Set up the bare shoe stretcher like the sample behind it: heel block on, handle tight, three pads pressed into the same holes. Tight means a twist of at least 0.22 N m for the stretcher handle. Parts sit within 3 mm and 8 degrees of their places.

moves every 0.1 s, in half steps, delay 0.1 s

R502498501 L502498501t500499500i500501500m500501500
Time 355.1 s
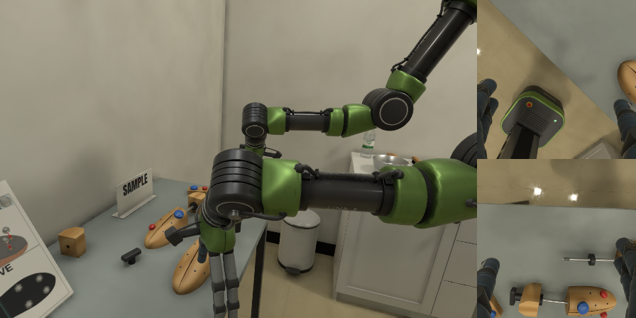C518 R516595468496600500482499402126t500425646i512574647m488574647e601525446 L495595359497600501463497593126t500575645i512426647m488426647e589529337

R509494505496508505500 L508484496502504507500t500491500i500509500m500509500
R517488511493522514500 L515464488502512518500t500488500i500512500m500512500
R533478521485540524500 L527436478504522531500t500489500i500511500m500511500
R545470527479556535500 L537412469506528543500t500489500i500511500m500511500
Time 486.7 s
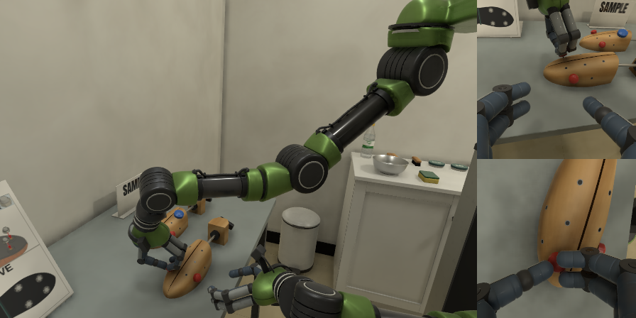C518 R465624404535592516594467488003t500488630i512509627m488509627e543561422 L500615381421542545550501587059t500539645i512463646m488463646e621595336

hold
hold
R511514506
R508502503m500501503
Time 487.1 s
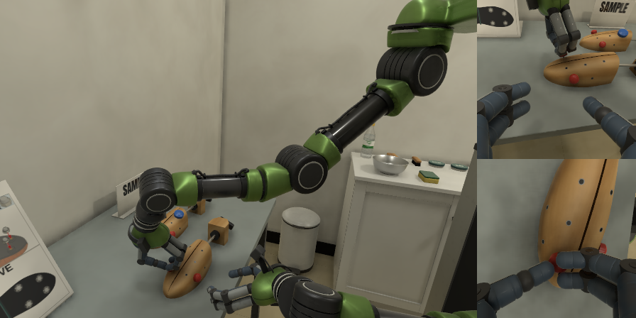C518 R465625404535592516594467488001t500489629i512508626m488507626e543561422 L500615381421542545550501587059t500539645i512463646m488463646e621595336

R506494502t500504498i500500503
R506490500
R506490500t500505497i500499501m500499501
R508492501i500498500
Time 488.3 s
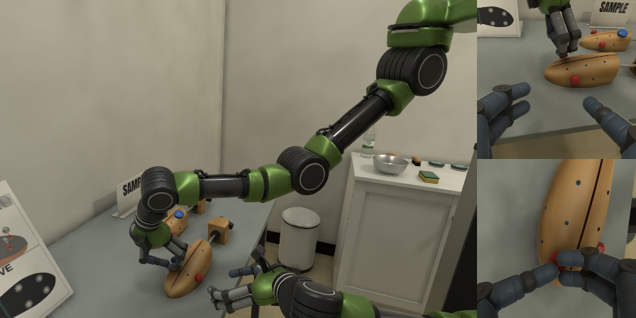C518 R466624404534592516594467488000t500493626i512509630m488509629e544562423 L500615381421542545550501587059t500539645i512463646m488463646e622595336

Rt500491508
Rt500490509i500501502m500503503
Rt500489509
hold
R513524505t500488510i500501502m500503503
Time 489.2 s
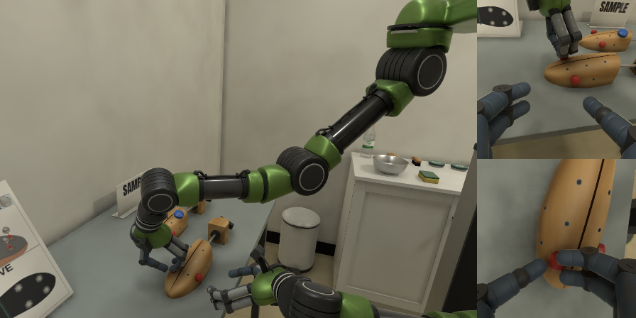C518 R466624404536592516593466488011t500482635i512510631m488510631e544563423 L500615381421542545550501587059t500539645i512463646m488463646e621595336

R510476497t500506495i500500499m500501500
R515486499m500498498
R516502502
R514512503m500498498
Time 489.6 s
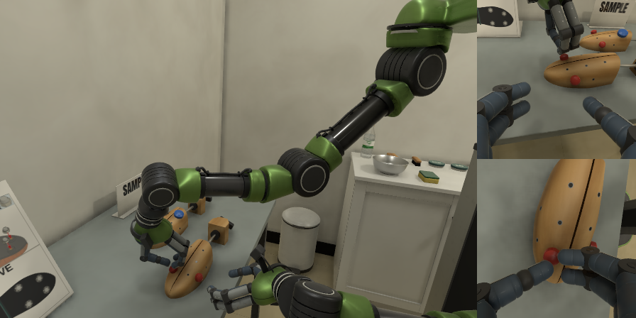C518 R467621404535592516593466489005t500488630i512510631m488511632e545564423 L500615381421542545550501587059t500539645i512463646m488463646e622595336

R511518504t500501500
R509520505
R511522506
R513522505
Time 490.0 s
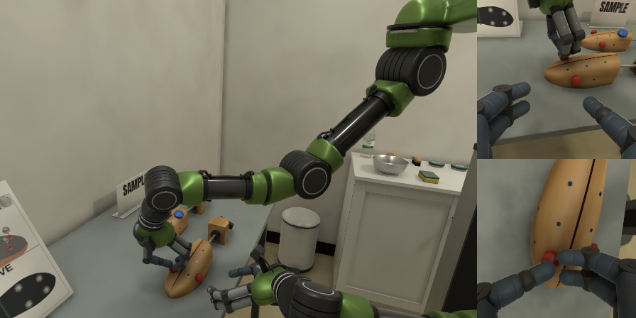C518 R468623404535592516594466489002t500491628i512510631m488510631e546565423 L500615381421542545550501587059t500539645i512463646m488463646e622595336

Rt500498502
R511516504t500496504
Rt500495505
Rt500494506
Rt500493506
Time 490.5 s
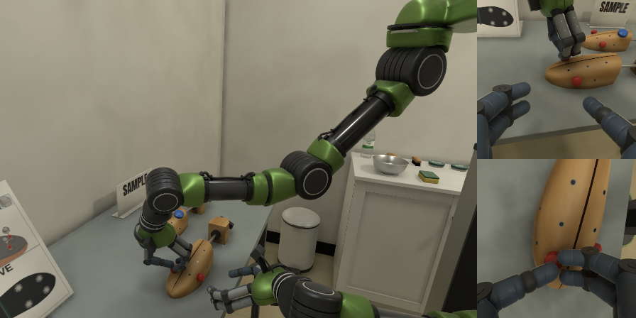C518 R468624404535592516594467489000t500493626i512510631m488510631e547566423 L500615381421542545550501587059t500539645i512463646m488463646e622595336

R509510503t500487507i500504500m500505500
R502494501t500478507i500511500m500511500
R492474504499502502500t500483507i500504500m500504500
R482458521497506508500t500477505i500509500m500509500
R475444544494512517500t500491499i500509500m500510500
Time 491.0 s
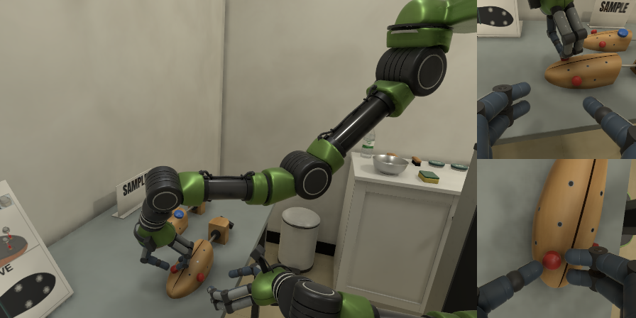C518 R468623404535592516594467489023t500476632i512517631m488516631e546565423 L500615381421542545550501587059t500539645i512463646m488463646e622595336

R480450578491520524500t500498497i500509500m500509500
R484460607489526530500t500504497
R490472628489528530500
R491478635492530529500
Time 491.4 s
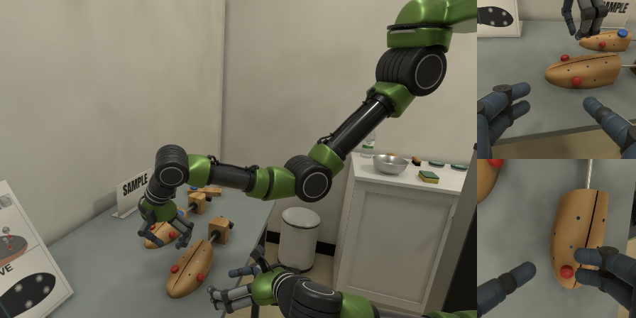C518 R464615417523597508596479479037t500471630i512526631m488526631e550570429 L500615381421542545550501587059t500539645i512463646m488463646e622595336

R494484638493530525500
R494486638496530524500
R496488639497530520500
R497490637498530518500
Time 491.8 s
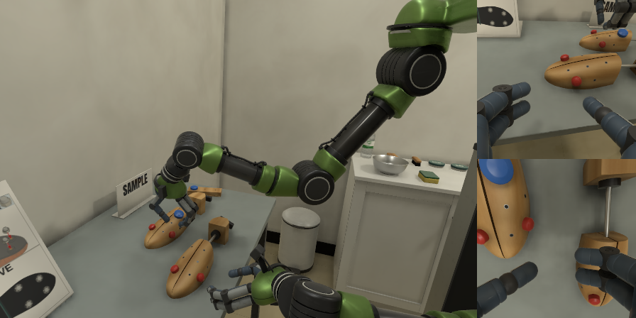C518 R462612439509600501593492464036t500472630i512526631m488526631e556577440 L500615381421542545550501587059t500539645i512463646m488463646e622595336

R499492638498530516500
R499494638499530515500
R499494638498530512500
R499496638498530510500
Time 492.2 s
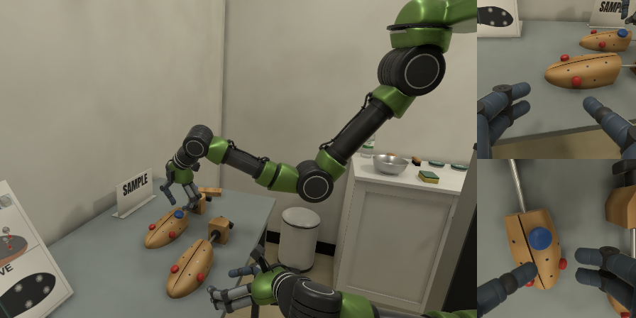C518 R461611462500600499586499449036t500472630i512526631m488526631e559580448 L500615381421542545550501587059t500539645i512463646m488463646e622595336

R499498638499530508500
R499498638500530506500
R499500636498530506500
R501502637499528504500
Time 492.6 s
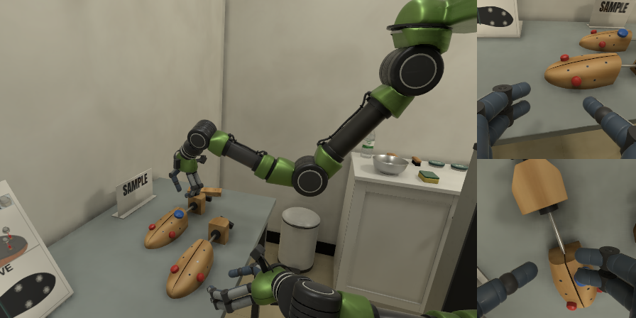C518 R461611485495600498576502435036t500472630i512526631m488526631e559579457 L500615381421542545550501587059t500539645i512463646m488463646e622595336

R501506637499526502500
R499508636500524500500
R502514635503522499500
R502518635505520498500
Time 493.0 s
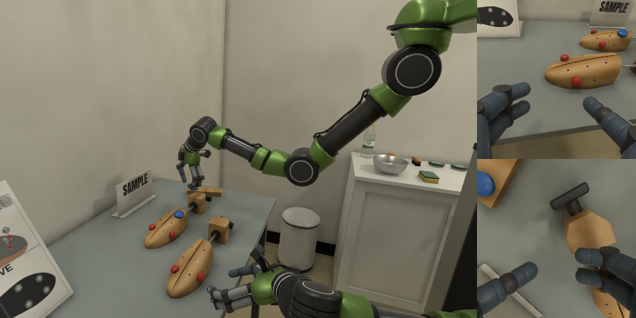C518 R461612507494600498565502424036t500472630i512526631m488526631e556575466 L500615381421542545550501587059t500539645i512463646m488463646e622595336

R502524630507516498500
R502530624510514497500
R504530606510510497500
R505524585509506499500
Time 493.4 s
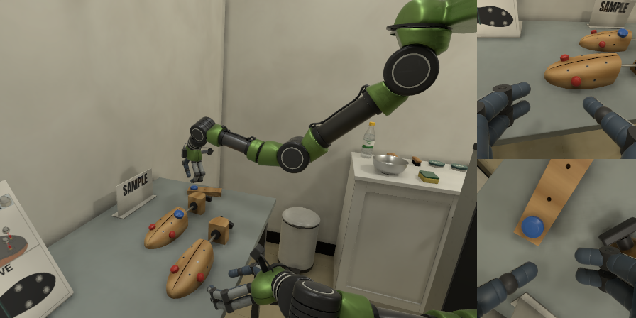C518 R461617529496600501558503418036t500472630i512526631m488526631e551568475 L500615381421542545550501587059t500539645i512463646m488463646e622595336

R504514553
hold
hold
hold
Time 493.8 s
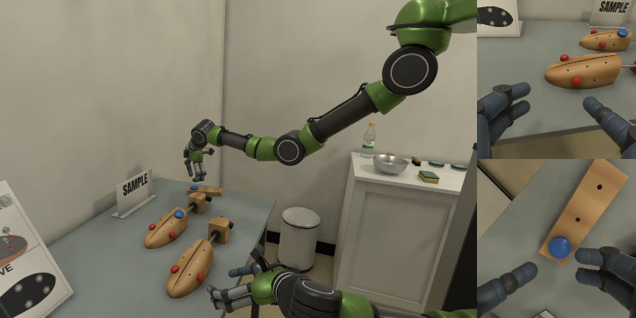C518 R461620538497600504556505417036t500472630i512526631m488526631e549564480 L500615381421542545550501587059t500539645i512463646m488463646e622595336

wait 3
R501496496
hold
hold
R501498496
hold
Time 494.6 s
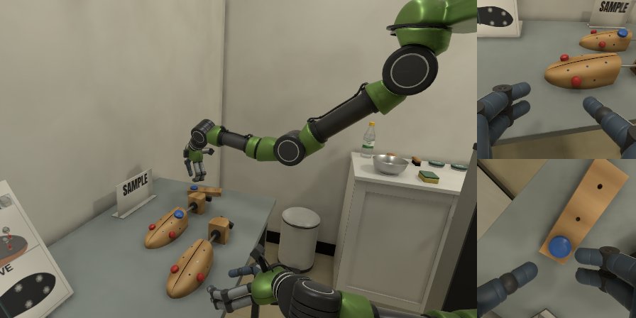C518 R461620537497600504556506418036t500472630i512526631m488526631e549564480 L500615381421542545550501587059t500539645i512463646m488463646e622595336

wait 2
R503514497
R505530498
R505544498
R505546498
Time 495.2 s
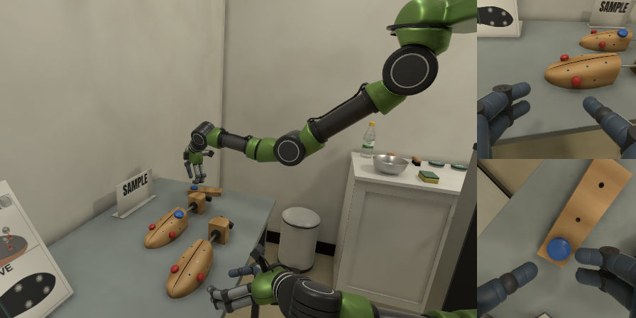C518 R461623537497600504556505418036t500472630i512526631m488526631e549564480 L500615381421542545550501587059t500539645i512463646m488463646e622595336

R503538499
R503530499
R503522499500500500500
R503516499
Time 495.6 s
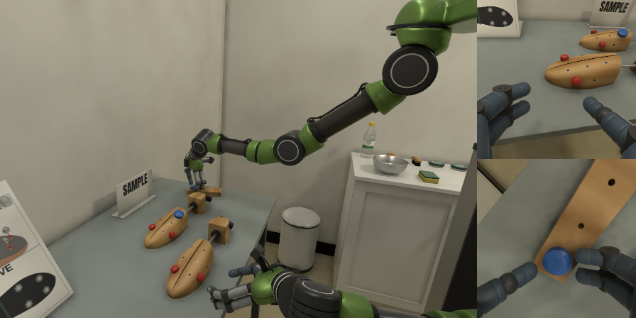C518 R461629537497600504556505418036t500472630i512526631m488526631e549564480 L500615381421542545550501587059t500539645i512463646m488463646e622595336

R503508499
hold
hold
hold
Rt500504500i500496501m500496501
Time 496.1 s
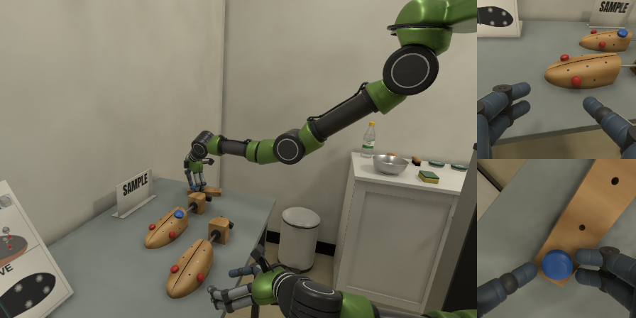C518 R461631537497600504556505418036t500472630i512526630m488526630e549563480 L500615381421542545550501587059t500539645i512463646m488463646e622595336

Rt500505500
Rt500505500i500496501m500496501
R503504499t500505500i500495500m500501500
Rt500502500i500498500m500500501
Rt500502499m500498500
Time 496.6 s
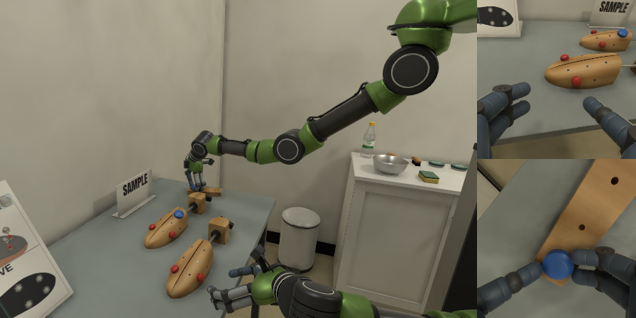C518 R461631537497600504556505418026t500478630i512522630m488522630e549563480 L500615381421542545550501587059t500539645i512463646m488463646e622595336

Rt500504498i500497499m500496499
hold
hold
hold
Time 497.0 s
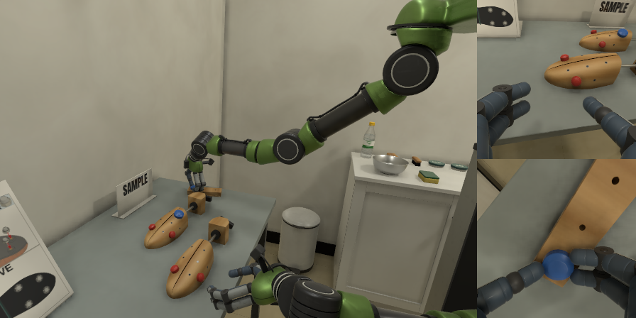C518 R461631537497600504556505418024t500479629i512521630m488520630e548563480 L500615381421542545550501587059t500539645i512463646m488463646e622595336

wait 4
R503496499
R503488499
R503482499
R503474497
R503474497
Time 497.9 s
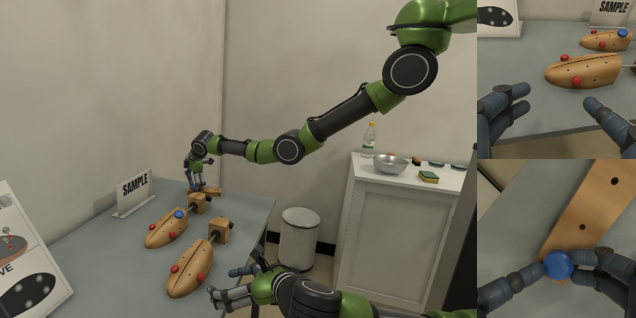C518 R461630537497600504556505418024t500480629i512521630m488521630e549564480 L500615381421542545550501587059t500539645i512463646m488463646e622595336

R501474496500500500500
R503482491493500495500
R503490486488500491500
R504498489488500491500
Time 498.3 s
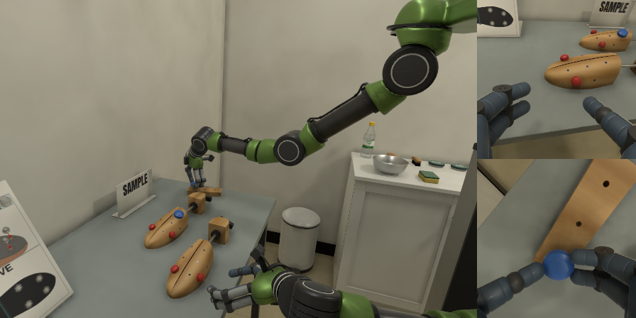C518 R461626537497600504556504417024t500480629i512521630m488521630e549564480 L500615381421542545550501587059t500539645i512463646m488463646e622595336

R503506492
R504512495
R503512497
hold
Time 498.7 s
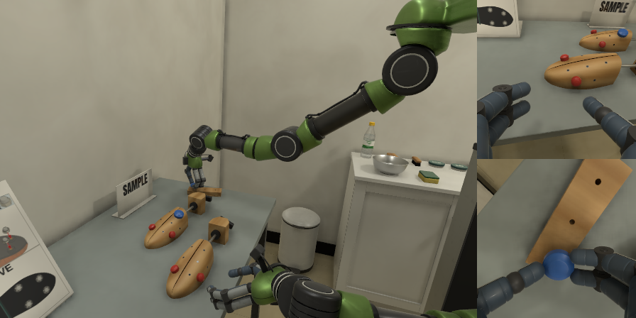C518 R462627535501600498556498417024t500480629i512521630m488521630e547561481 L500615381421542545550501587059t500539645i512463646m488463646e622595336

R503506499
R503506499
hold
hold
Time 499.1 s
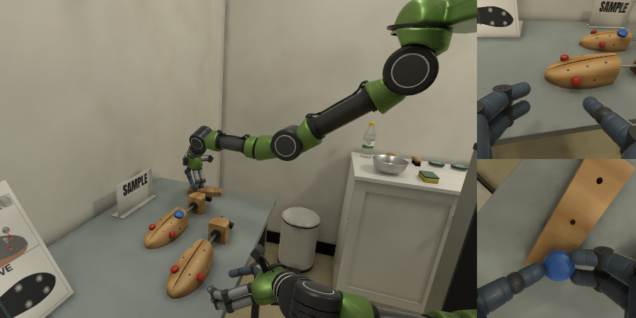C518 R461628535501600498556498417023t500480628i512521630m488520630e547561481 L500615381421542545550501587059t500539645i512463646m488463646e622595336

R503508497
R503510497
hold
hold
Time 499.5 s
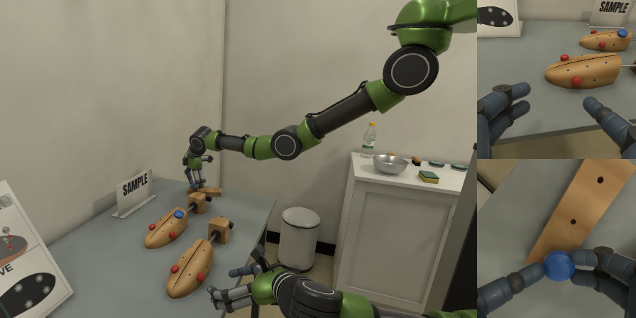C518 R461628535501600498556498417023t500480628i512521629m488520630e547561481 L500615381421542545550501587059t500539645i512463646m488463646e622595336

hold
R506484496t500505499i500494499m500495499
R506460489503500499500t500507497i500492498m500493498
R509438469508498501500t500508497i500492497
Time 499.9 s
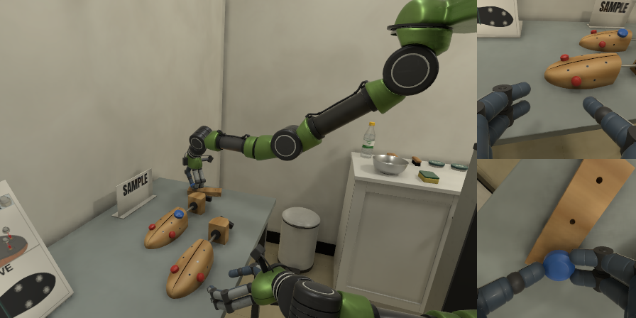C518 R462627535501600498556498417023t500480629i512521630m488520630e547561481 L500615381421542545550501587059t500539645i512463646m488463646e621595336

R512424445514498503500
R521426412517496506500t500509496i500492497
R526432386521494508500
R531446369520492509500
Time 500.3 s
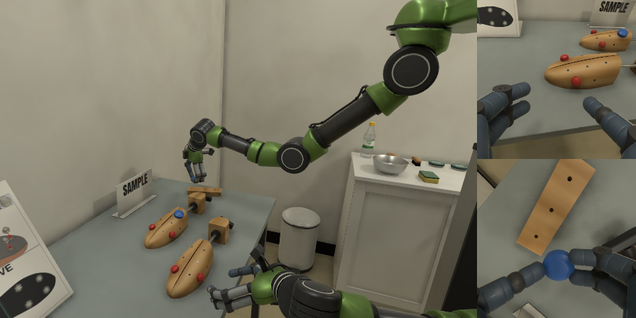C518 R463616526499600506558505418022t500481629i512520630m488519630e551569475 L500615381421542545550501587059t500539645i512463646m488463646e622595336

R532458360518490509500
R533472357514488507500
R534482355512486507500
R534490353511486506500
